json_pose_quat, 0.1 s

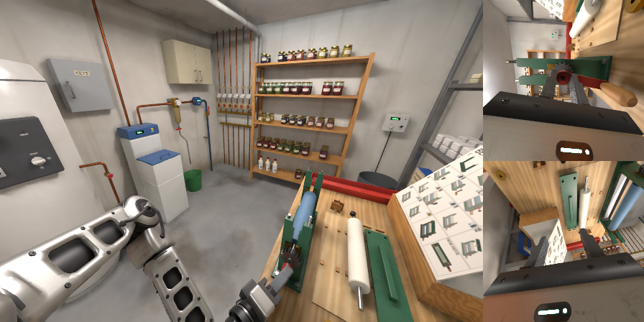R 339 -339 329, 48 0 -88, 16 98 9, 61. L 394 -8 115, 86 -51 -6, 4 19 -98, 25. Base. Head 17 25. Camera 129 26 540, 87 26 -42, 28 -96 0
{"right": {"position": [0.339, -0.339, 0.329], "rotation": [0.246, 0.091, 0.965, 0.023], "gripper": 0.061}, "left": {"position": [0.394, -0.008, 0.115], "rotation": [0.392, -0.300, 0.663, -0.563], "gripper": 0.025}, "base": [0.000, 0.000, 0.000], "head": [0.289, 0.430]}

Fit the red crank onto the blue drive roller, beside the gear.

{"right": {"position": [0.339, -0.339, 0.330]}, "left": {"position": [0.400, -0.009, 0.116], "rotation": [0.393, -0.299, 0.662, -0.563], "gripper": 0.000}}
